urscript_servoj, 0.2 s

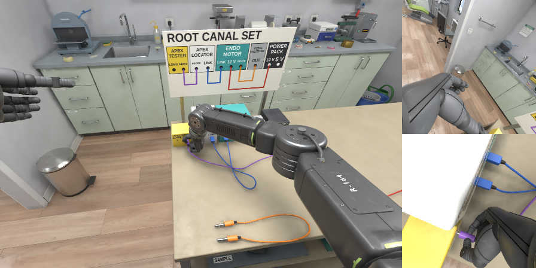R joints 78 13 -93 54 81 -62 152, 668 -20 33, 36 69 -62, -8 -64 -76, 1, tips 14 28 90, 16 46 91, 6 38 54, -8 36 47, -18 35 43. L joints 1 131 35 138 -95 66 -4, 442 208 411, 76 -45 -47, -33 -89 32, 81, tips 13 10 103, 18 -89 104, 3 -89 105, -11 -90 102, -24 -88 86. Torso joints 757. Base. Head -7 41. Camera 136 -10 555, 74 -10 -66, -13 -99 0
servoj([1.3690, 0.2184, -1.6184, 0.9503, 1.4127, -1.0887, 2.6535]) # right
rq_move(251) # right
set_thumb([0.014, 0.028, 0.090]) # right
set_index([0.016, 0.046, 0.091]) # right
set_middle([0.006, 0.038, 0.054]) # right
set_ring([-0.008, 0.036, 0.047]) # right
set_little([-0.018, 0.035, 0.043]) # right
servoj([0.0122, 2.2936, 0.6122, 2.4147, -1.6640, 1.1472, -0.0739]) # left
rq_move(0) # left
set_thumb([0.013, 0.010, 0.103]) # left
set_index([0.018, -0.089, 0.104]) # left
set_middle([0.003, -0.089, 0.105]) # left
set_ring([-0.011, -0.090, 0.102]) # left
set_little([-0.024, -0.088, 0.086]) # left
set_torso([0.757])
set_base([0.000, 0.000, 0.0000])
set_head([-0.1299, 0.7197])

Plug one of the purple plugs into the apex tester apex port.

servoj([1.3642, 0.1737, -1.6039, 0.8502, 1.4305, -1.0887, 2.5919]) # right
rq_move(255) # right
set_thumb([0.019, 0.051, 0.075]) # right
set_index([0.021, 0.025, 0.074]) # right
set_middle([0.006, 0.038, 0.052]) # right
set_ring([-0.009, 0.036, 0.047]) # right
servoj([0.0057, 2.2961, 0.6113, 2.4104, -1.6673, 1.1437, -0.0739]) # left
